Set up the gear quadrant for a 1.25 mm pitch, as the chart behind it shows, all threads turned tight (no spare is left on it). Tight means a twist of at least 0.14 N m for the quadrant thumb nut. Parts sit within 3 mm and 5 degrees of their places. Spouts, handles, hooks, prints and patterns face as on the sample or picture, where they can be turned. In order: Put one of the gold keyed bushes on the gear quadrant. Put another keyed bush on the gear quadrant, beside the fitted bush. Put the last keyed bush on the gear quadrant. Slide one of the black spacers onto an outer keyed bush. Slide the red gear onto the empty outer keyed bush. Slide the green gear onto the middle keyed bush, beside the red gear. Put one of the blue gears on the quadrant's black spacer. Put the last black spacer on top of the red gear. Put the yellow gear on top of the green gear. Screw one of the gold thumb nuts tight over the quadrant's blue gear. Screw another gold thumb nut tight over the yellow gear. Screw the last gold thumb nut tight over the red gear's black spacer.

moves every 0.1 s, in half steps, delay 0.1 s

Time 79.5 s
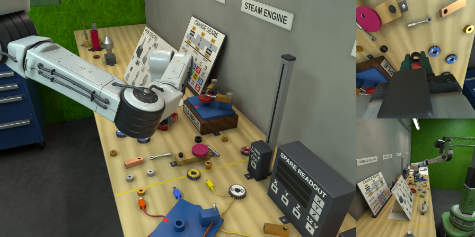C532 R485644474500600500402500478027e479583392

R431496586500482500500
R431496586500484500500
R432496588500484500500e510512600
R434494588502484500500
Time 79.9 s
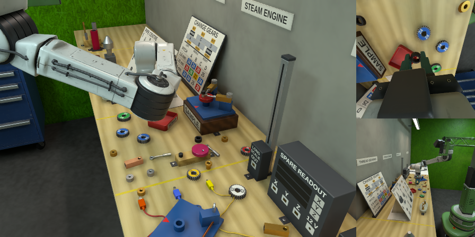C532 R470644493500600500406500466027e484584412

R434494588502482500500
R433496586500482500500
R432496588500484500500
R432496588502484500500e478502604
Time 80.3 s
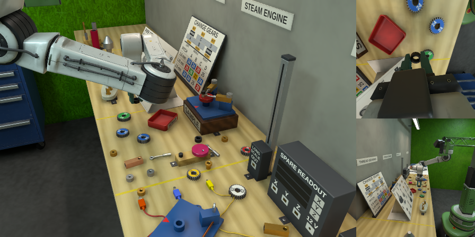C532 R456643512500600500411500454027e484585434

R432496588502482500500e472502603
R431496586500482502500
R433496586500484500500
R434494588502484500500
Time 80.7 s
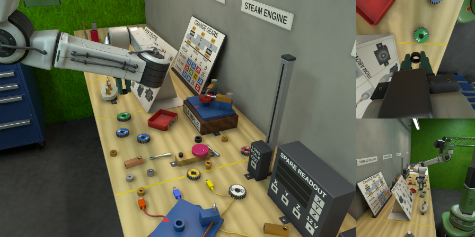C532 R441642530500600500418500443027e478584457

R432496588502482500500
R432498588502482500500
R433506586502484500500
R439516579500486500500
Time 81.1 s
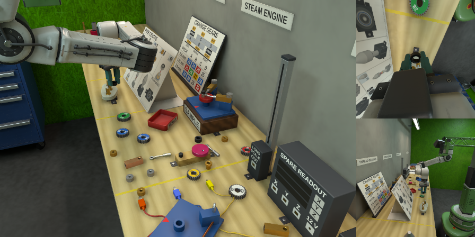C532 R425642552500600500426500432027e464580482

R456528557500488500500
R474536534502490500500e463518525
R492538513
R499532504
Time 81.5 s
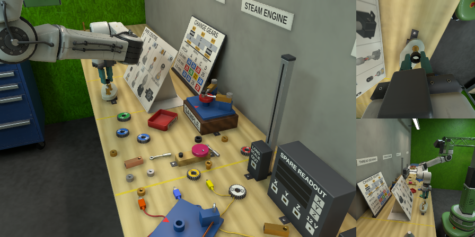C532 R417648562500600500432500426027e455583490

R500518500
hold
hold
R502500500
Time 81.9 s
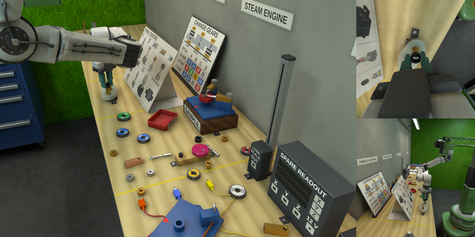C532 R417651563500600500432500426027e455584490

hold
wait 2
R500500498
R500504498
R498508498
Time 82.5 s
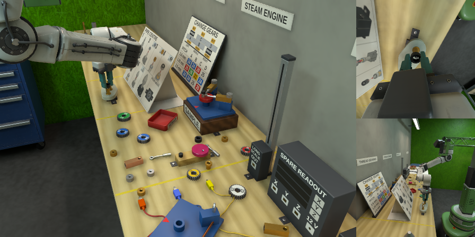C532 R417652562500600500432500426027e455584489

R498510500
R500510500
R500510500
R500510500
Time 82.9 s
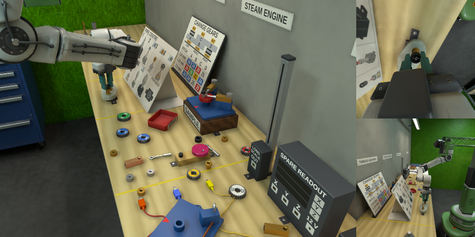C532 R417654562500600500432500426027e454585489

R500510500500498500500
R500510498500496500500
R500510498
R500512500500498500500
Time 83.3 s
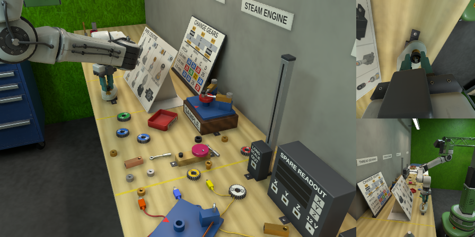C532 R417656562500600500433500425027e454586489

R500512500500496500500
R500510500
R500510500500498500500
R498510500500498500500
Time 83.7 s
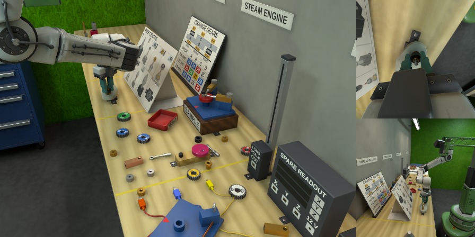C532 R417659562500600500435500424027e453587489

hold
hold
R500498500500500500510
R502498500500500500508
hold
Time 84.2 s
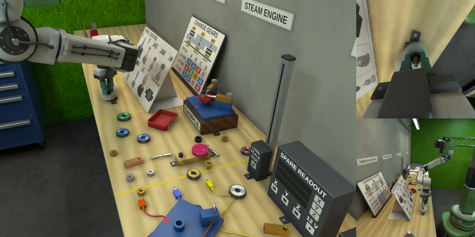C532 R417660562500600500436500424027e453587489

hold
hold
hold
R498500498
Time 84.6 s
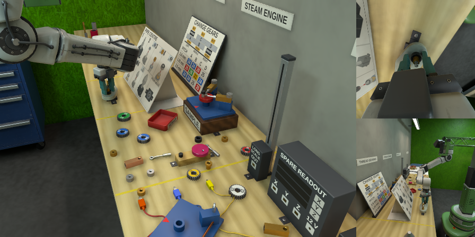C532 R417660562500600500436500424035e453587489

hold
hold
hold
R500482500
R500464500
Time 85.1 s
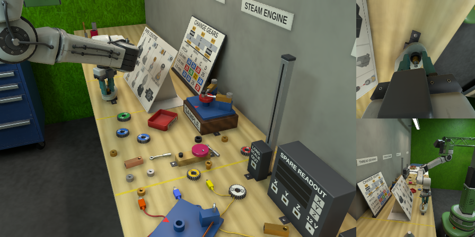C532 R417660562500600500436500424035e453587489

R502444500500502502500
R505434495500504502524
R525440480502514502500
R547456459502524502500
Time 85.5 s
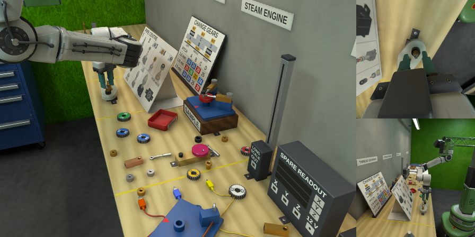C532 R417650562500600501435500424035e456583489

R567474442503530504500e560512427
R578488434505534505500
R583498430505536505500
R583502428505534503500
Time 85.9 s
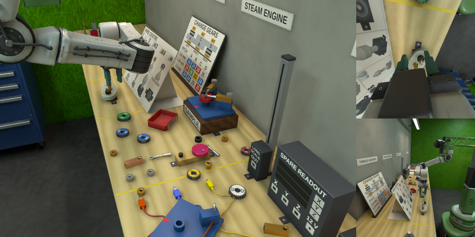C532 R432643549497600505418500442054e472585470

R583504430505534503500
R583504432505536503500
R583504430504536501500
R583502430506536501500
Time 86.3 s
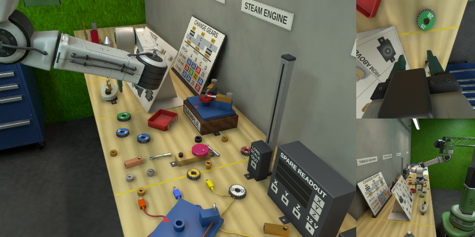C532 R448644536496600509407500462059e478587453

R585502429506534501500e514516399
R585502429506534501500e506518402
R585502431506536501500e501514407
R585502431506536501500e497510409
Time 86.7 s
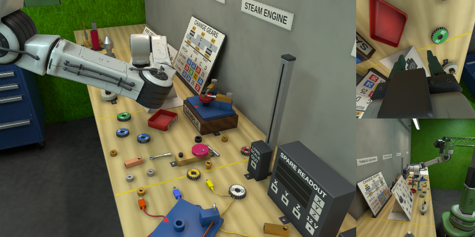C532 R468645519499599515400500491059e482591427

R587502431506534499500e492508414
R585504429506534499500
R587502431506536499500
R587502433506536497500
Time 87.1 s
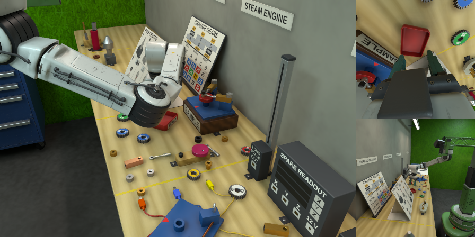C532 R487645505503598520401500517059e479593409

R590502435506536497500
R592504435506534497500
R594502436506534497500
R594502436506536497500e485506466
